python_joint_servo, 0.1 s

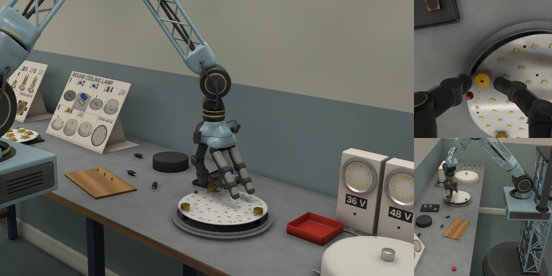R joints -5 39 -32 115 36 35 50, 615 -200 66, 0 0 -100, -17 -99 0, 30, tips 0 -28 176, 30 115 166, 0 25 178, -30 118 163. Torso joints 449. Camera -480 -1001 570, 77 58 -27, 61 -80 2
arm.servo_j([-0.092, 0.687, -0.550, 2.009, 0.621, 0.613, 0.864])
arm.gripper.move(0.030)
arm.move_thumb(0.000, -0.028, 0.176)
arm.move_index(0.030, 0.115, 0.166)
arm.move_middle(0.000, 0.025, 0.178)
arm.move_ring(-0.030, 0.118, 0.163)
torso.move(0.449)

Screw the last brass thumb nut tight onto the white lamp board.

arm.servo_j([-0.016, 0.661, -0.451, 2.005, 0.512, 0.587, 0.512])
arm.move_thumb(0.000, -0.029, 0.176)
arm.move_index(0.030, 0.119, 0.161)
arm.move_ring(-0.030, 0.123, 0.157)
